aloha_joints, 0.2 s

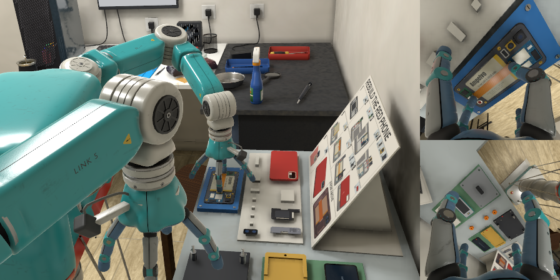R joints 102 95 -70 127 121 -98 -33, 315 -329 285, 0 0 -100, 0 100 0, 126, tips 0 -73 123, 72 0 123, 0 72 123, -72 0 123. L joints 75 72 -86 121 -96 71 -32, 384 290 29, 0 1 -100, -12 -99 0, 80, tips 0 49 123, 83 0 118, 0 -45 123, -83 0 118. Torso joints 413. Base. Camera 410 -782 687, -4 89 -45, 100 2 -5
[1.313, 1.264, -1.504, 2.111, -1.675, 1.240, -0.559, 0.63, 0.000, 0.049, 0.123, 0.083, 0.000, 0.118, 0.000, -0.045, 0.123, -0.083, 0.000, 0.118, 1.784, 1.661, -1.228, 2.223, 2.110, -1.704, -0.577, 1.00, 0.000, -0.073, 0.123, 0.072, 0.000, 0.123, 0.000, 0.072, 0.123, -0.072, 0.000, 0.123, 0.413, 0.000, 0.000, 0.000]

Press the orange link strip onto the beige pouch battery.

[1.304, 1.258, -1.509, 2.106, -1.687, 1.233, -0.558, 0.52, 0.000, 0.046, 0.123, 0.083, 0.000, 0.118, 0.000, -0.040, 0.123, -0.084, 0.000, 0.117, 1.784, 1.659, -1.228, 2.222, 2.110, -1.704, -0.576, 1.00, 0.000, -0.073, 0.123, 0.072, 0.000, 0.123, 0.000, 0.072, 0.123, -0.072, 0.000, 0.123, 0.413, 0.000, 0.000, 0.000]
